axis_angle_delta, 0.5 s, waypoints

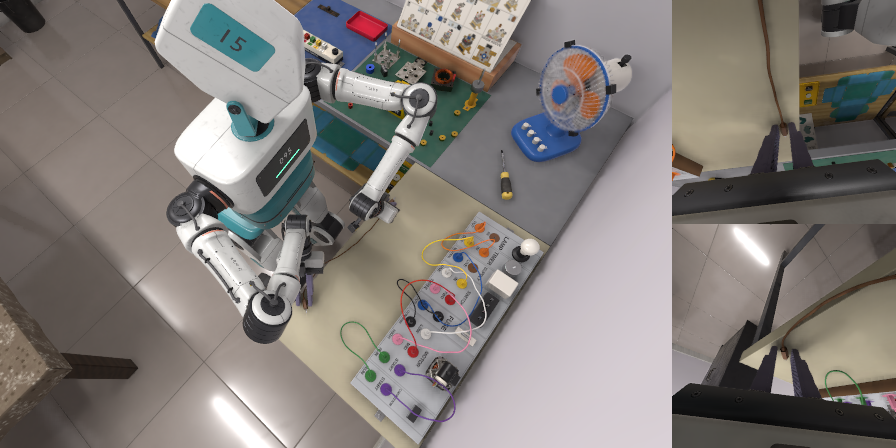R 309 -234 17, 32 -53 -79, 86 51 0, 25. L 365 186 17, 6 57 -82, -99 10 0, 18. Base. Camera 564 -332 1096, -26 31 -91, 84 54 -6

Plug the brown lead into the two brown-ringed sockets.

right position: 0.0 0.0 0.0; gripper: 2.0
left position: 0.0 0.0 0.0; rotation: -0.75 -0.34 -0.57 0.1; gripper: 0.0
